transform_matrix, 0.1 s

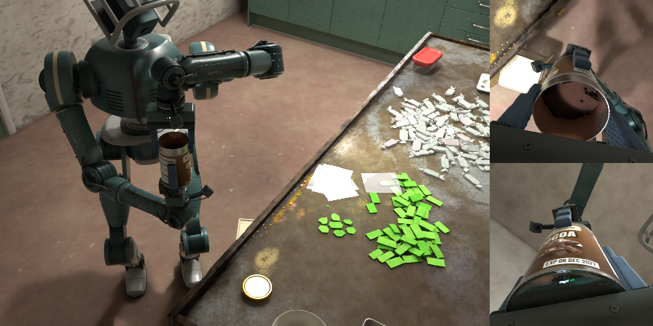R 431 86 306, -1 0 100, -98 18 -1, 76. L 433 89 338, 0 -1 -100, -14 -99 1, 76. Camera 1391 68 1060, -76 16 -63, 19 98 2
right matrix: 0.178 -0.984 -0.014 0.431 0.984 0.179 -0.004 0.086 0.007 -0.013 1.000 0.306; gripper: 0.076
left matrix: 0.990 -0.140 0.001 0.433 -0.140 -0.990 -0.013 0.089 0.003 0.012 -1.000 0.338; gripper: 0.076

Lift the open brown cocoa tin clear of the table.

right matrix: 0.179 -0.984 -0.008 0.432 0.984 0.179 -0.009 0.085 0.011 -0.006 1.000 0.306; gripper: 0.066
left matrix: 0.990 -0.140 0.003 0.432 -0.140 -0.990 -0.013 0.090 0.005 0.013 -1.000 0.338; gripper: 0.090
